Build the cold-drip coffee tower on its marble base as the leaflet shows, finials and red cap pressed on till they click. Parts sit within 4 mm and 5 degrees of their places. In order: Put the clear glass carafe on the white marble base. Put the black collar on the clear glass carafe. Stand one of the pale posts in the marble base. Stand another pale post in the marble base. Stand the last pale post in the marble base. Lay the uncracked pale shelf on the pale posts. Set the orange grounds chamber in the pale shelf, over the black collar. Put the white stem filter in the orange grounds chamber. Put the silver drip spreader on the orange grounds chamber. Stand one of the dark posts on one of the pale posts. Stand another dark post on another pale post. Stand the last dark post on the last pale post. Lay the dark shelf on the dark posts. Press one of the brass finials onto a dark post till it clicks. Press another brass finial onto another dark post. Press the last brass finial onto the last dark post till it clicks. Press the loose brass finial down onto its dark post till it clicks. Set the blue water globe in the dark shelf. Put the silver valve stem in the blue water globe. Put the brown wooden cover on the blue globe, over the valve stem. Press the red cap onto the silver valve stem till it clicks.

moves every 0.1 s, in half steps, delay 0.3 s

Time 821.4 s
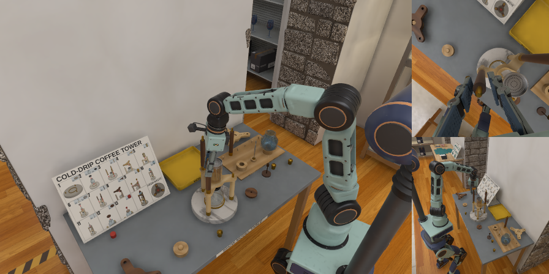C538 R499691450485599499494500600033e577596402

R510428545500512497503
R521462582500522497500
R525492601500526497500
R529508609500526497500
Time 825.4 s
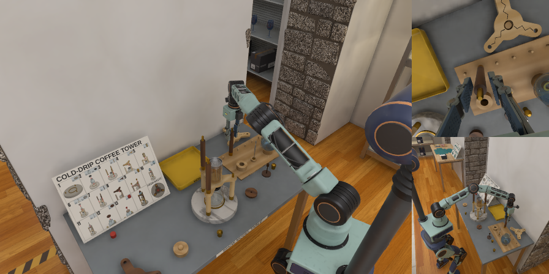C538 R531732552498600504583500556033e547647464

hold
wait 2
R500478500
R500452497
R498430480500498500500
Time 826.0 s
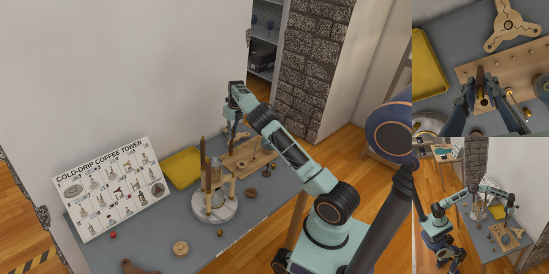C538 R531732552498600504583500556020e547647464

R492422460499496502500
R489428434500492500500
R486438416500488500500e485426418
R485448405498488499500
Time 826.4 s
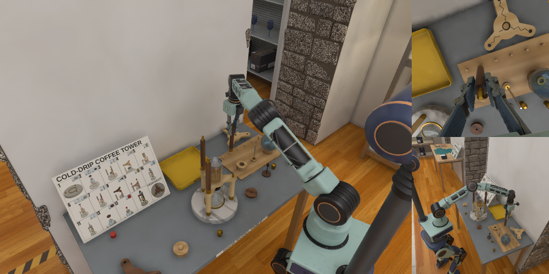C538 R531721549497600504582500557020e548642462

R486452403498490499500
R486452403498490499500
R488450405498488499500
R488450405497488497500
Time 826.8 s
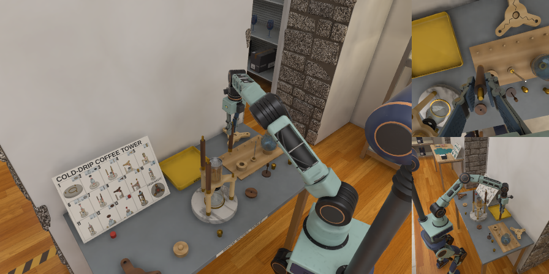C538 R528709531496600505577500563020e546626445

R487448406498488499500e528452425
R488446407498488499500e536454426
R488444407498488499500e548456433
R491444410498488499500e558458439
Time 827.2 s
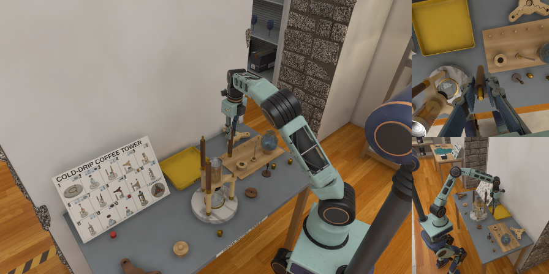C538 R525698511496600504572499570020e550612427

R495444408497488500500e569462445
R501446410497490500500e581464455
R508450415498492499500
R510456428498492499500
